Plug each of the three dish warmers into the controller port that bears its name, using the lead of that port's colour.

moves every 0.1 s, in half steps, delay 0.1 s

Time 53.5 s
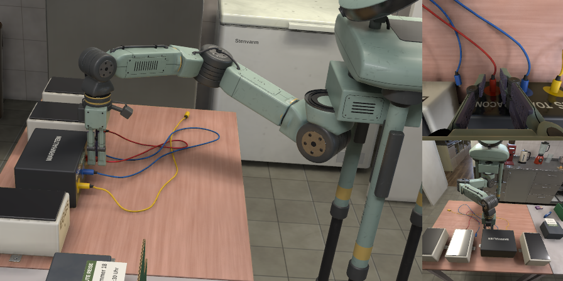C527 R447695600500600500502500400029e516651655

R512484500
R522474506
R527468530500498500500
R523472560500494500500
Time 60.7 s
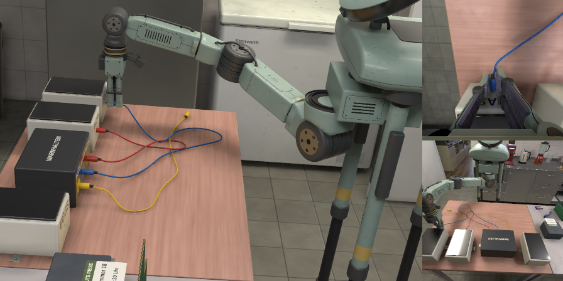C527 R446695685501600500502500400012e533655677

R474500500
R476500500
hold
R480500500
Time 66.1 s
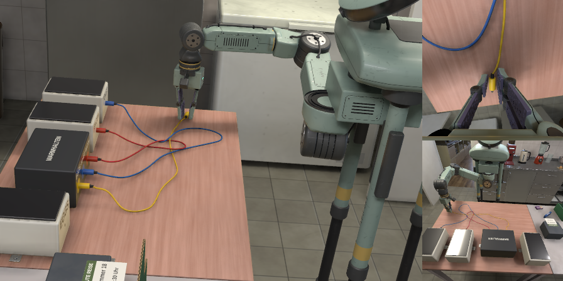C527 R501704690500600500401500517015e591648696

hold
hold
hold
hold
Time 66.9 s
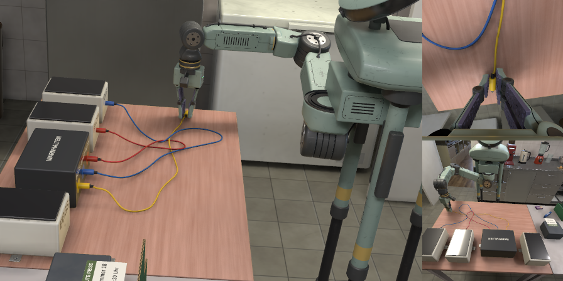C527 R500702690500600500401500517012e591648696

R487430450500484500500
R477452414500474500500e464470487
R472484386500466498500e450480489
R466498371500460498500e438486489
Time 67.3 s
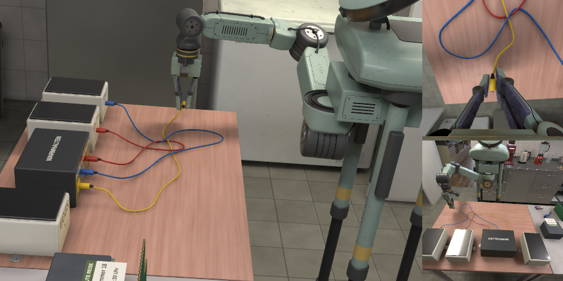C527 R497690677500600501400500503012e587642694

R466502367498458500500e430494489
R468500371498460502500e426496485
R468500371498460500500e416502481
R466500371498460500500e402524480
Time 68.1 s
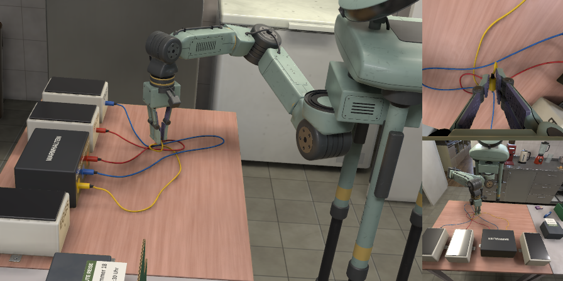C527 R483690621501600500416501446012e551643684

R468500371500460502500e409498428
R468500371498460500500e413500420
R466500371498460500500e417502415
R466500369498460502500e420504405
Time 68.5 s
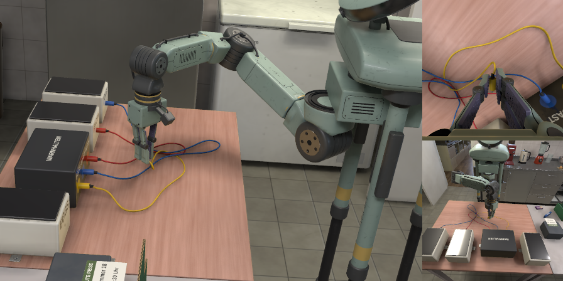C527 R477690594501600500435501424012e531642669

R466500369498460502500e428506399
R466500371498460502500e436508393
R466500371500460502500e442512387
R466500369500460502500e450510379
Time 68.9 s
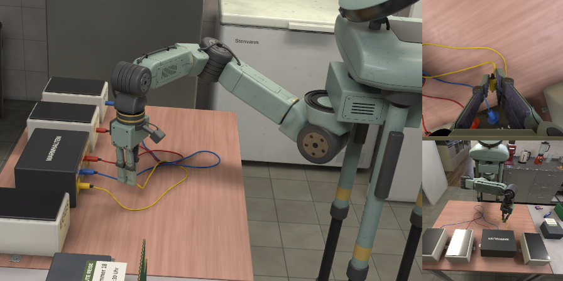C527 R469690566501600500460501408012e515643647

R466502371498460502500e462510379
R464502375498460502500e472514376
R464502381498464502500e480516374
R460510407498472502500e490516394
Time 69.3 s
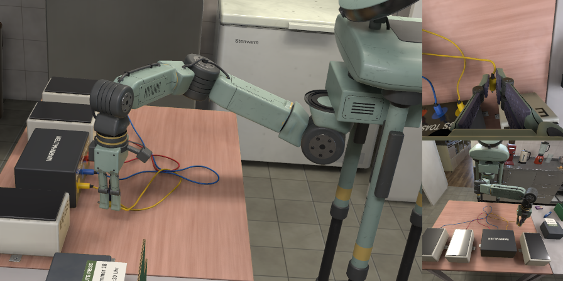C527 R463690539501600501489501401012e506646620

R457516439498480502500e495516422
R458520471498490502500e499510452
R462520487500496502500e503504468
R476514498e502502486
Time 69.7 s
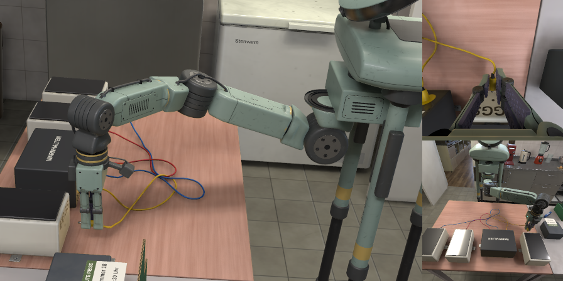C527 R454694527501600500501500400012e505649600

Re500504498
R498500502
hold
R498500502
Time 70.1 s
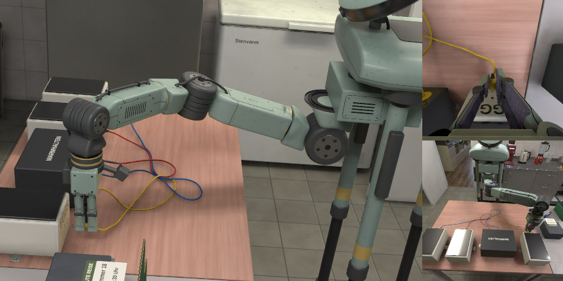C527 R453695527500600500501500400012e505649599

R496500502
R492500502500498500500
R490500502
R488500500
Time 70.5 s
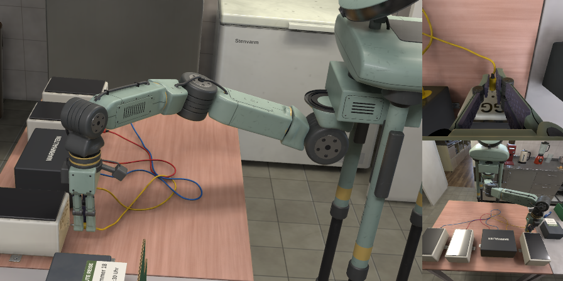C527 R452695528500600500502500400012e505649599

R490498500
R490500498
R490500500
R490500500500500502500
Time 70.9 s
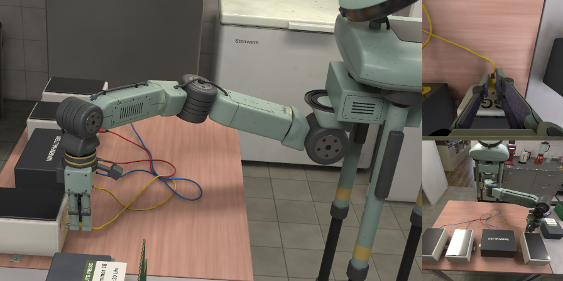C527 R449695527500600500502500400012e505650597

R490500500
R488500500
R484500500498500504500
R482500502
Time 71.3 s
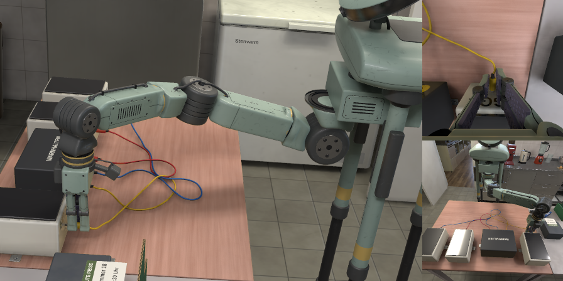C527 R448695527501600500503500400012e505650595

R480500502
R476498502500502506500
R474498502500502508500
R470500501
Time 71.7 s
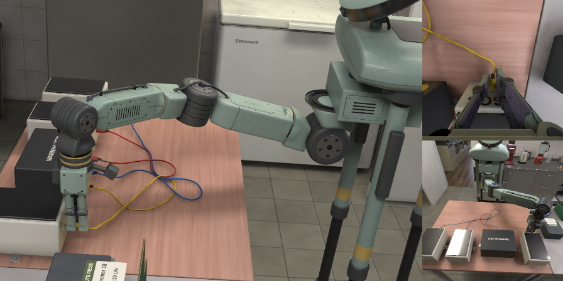C527 R448695527501600500503500400012e505651594

hold
hold
hold
hold
R470500503498502512500
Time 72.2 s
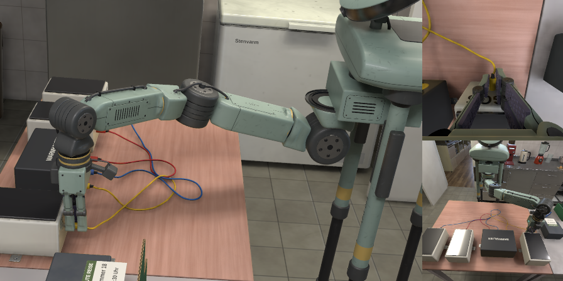C527 R447695527502600501503501400012e505651593

R468500503
hold
hold
R486498502500502506500
R500498502500502502500
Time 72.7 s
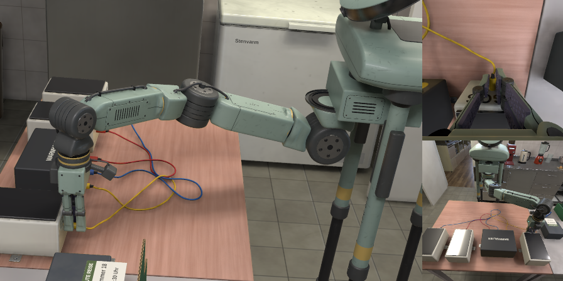C527 R447695527501600500503500400012e505651593

R502498502
hold
hold
hold
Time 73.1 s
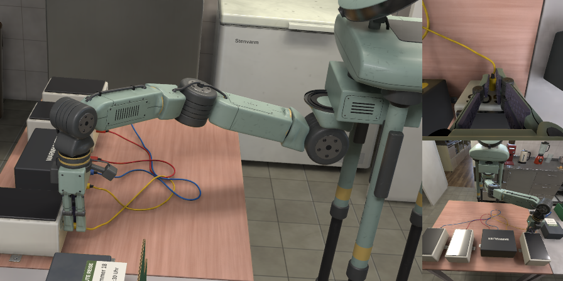C527 R447695527500600500502500400012e505651594

R500498502500500500516
hold
R500498502
hold
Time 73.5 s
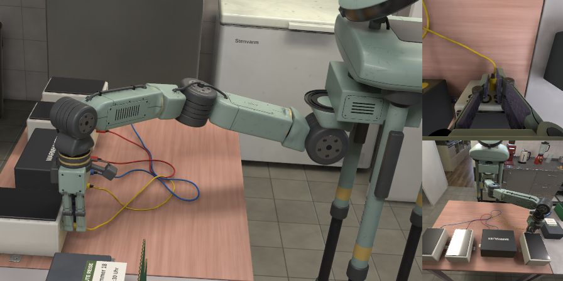C527 R447695527500600500502500400017e505651594

R500498500
R500494500
R508486500
R518478500
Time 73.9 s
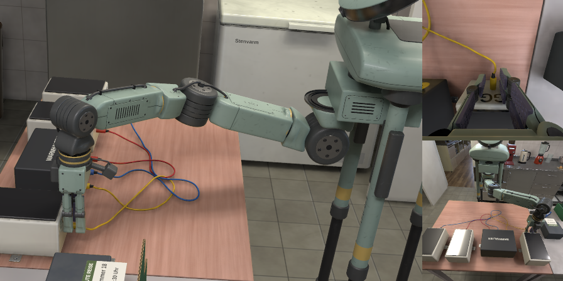C527 R447694527500600500502500400029e505651594

R530466501e506474520
R540456501e508466524
R554444501e510462528
R564436501e511462530
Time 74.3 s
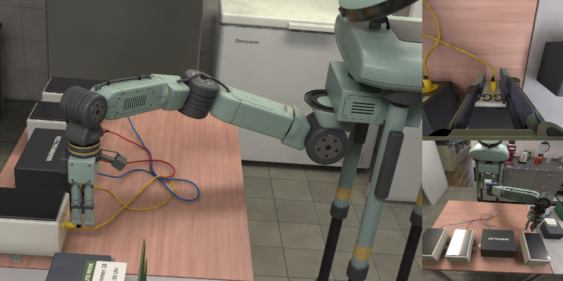C527 R453688527500600500502500400029e506646598

R564438501e514464524
R560444501e514468520
R542460501e510476512
R530472499
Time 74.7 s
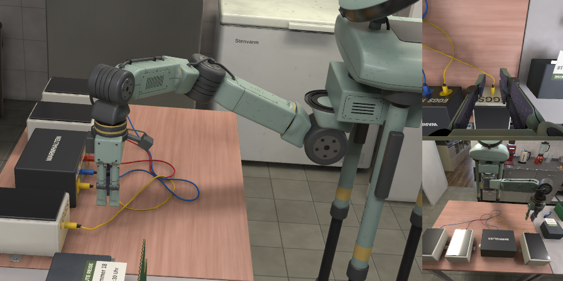C527 R466675528499600500502500400029e509638604

R514488500
R504496500
hold
hold
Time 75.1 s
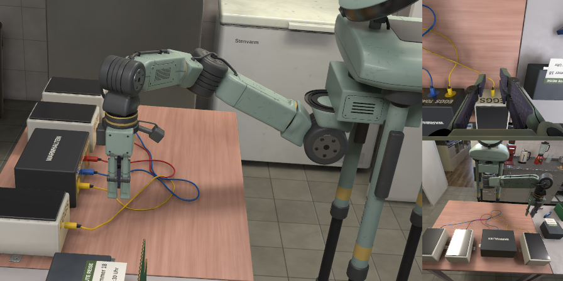C527 R470671528500600500502500400029e509636605

hold
hold
hold
hold
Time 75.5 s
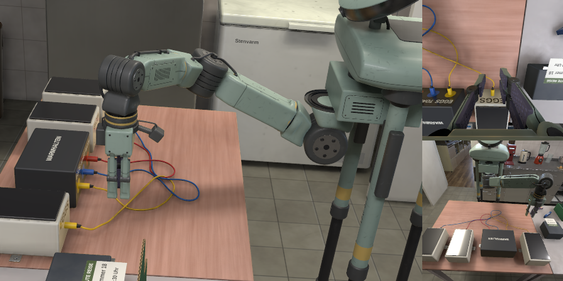C527 R470671528500600500502500400029e509636604

hold
hold
hold
hold
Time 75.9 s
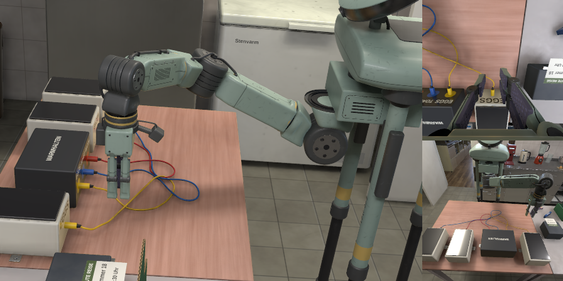C527 R470671528500600500502500400029e509636604

done
